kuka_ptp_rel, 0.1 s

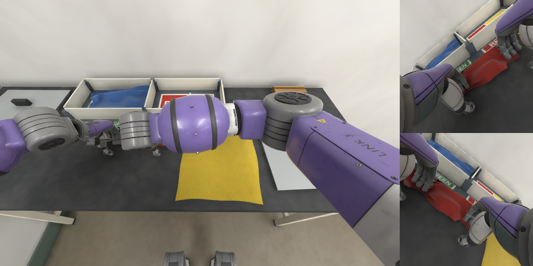R joints 97 1 -95 97 36 -91 95, 436 140 20, -9 -1 -100, 99 4 -9, 38, tips 15 20 124, 21 73 125, 4 73 125, -12 74 122. L joints 75 78 -71 124 44 -54 55, 437 293 21, -10 1 -100, -99 5 10, 38, tips 15 -21 124, 21 -73 125, 3 -73 125, -12 -73 122. Torso joints 401. Base. Head 0 54. Camera 169 0 471, 58 0 -81, 0 -100 0

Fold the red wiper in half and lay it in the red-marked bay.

R: PTP_REL {A1 -0.12, A2 -0.01, A3 -0.07, A4 0.36, A5 -0.14, A6 -0.27, A7 0.27}
R: GRIP(38.0)
L: PTP_REL {A1 -0.23, A2 0.40, A3 -0.03, A4 0.40, A5 -0.22, A6 0.18, A7 0.25}
L: GRIP(38.3)
